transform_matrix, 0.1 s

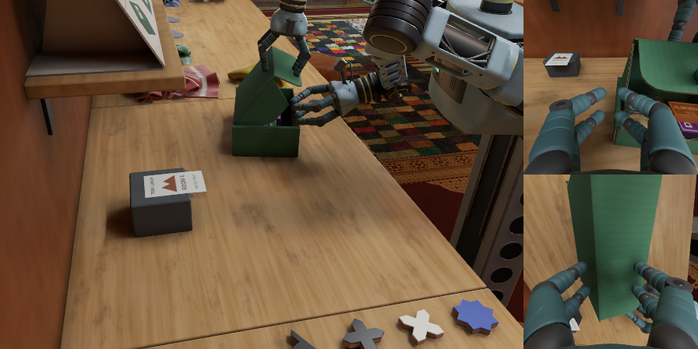R 491 -77 999, 14 0 -99, -99 -1 -14, 60, tips 19 -38 131, 19 38 130, -19 39 131, -19 -38 131. L 450 26 931, 94 7 -32, 8 -100 4, 13, tips 19 16 130, 19 -13 130, -19 -16 131, -19 14 129. Base. Camera 564 1040 1396, -3 -85 -53, -100 1 3
right matrix: 0.010 -0.991 0.136 0.491 -1.000 -0.009 0.003 -0.077 -0.001 -0.136 -0.991 0.999; gripper: 0.060; thumb: 0.019 -0.038 0.131; index: 0.019 0.038 0.130; middle: -0.019 0.039 0.131; ring: -0.019 -0.038 0.131
left matrix: 0.318 0.084 0.944 0.450 0.063 -0.996 0.067 0.026 0.946 0.038 -0.322 0.931; gripper: 0.013; thumb: 0.019 0.016 0.130; index: 0.019 -0.013 0.130; middle: -0.019 -0.016 0.131; ring: -0.019 0.014 0.129
base: 0.000 0.000 0.000

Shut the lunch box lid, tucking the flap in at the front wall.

right matrix: 0.010 -0.990 0.140 0.492 -1.000 -0.009 0.001 -0.076 0.000 -0.140 -0.990 0.998; gripper: 0.058; thumb: 0.019 -0.039 0.131; index: 0.019 0.036 0.131; middle: -0.019 0.037 0.131
left matrix: 0.592 0.035 0.805 0.455 0.058 -0.998 0.001 0.069 0.804 0.046 -0.593 0.937; gripper: 0.018; thumb: 0.019 0.017 0.131; index: 0.019 -0.018 0.130; middle: -0.019 -0.018 0.131; ring: -0.019 0.018 0.130
